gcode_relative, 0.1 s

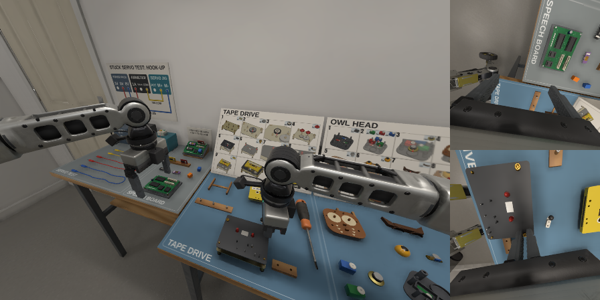R 393 -3 56, 0 0 -100, 99 11 0, 8. L 394 339 132, 0 0 -100, 100 -2 0, 102. Base. Camera 126 28 435, 83 27 -49, 31 -95 0

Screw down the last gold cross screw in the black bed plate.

T1 G91 G1 X0.0 Y0.0 Z0.0 A0.0 B0.0 C-0.2 S22.1
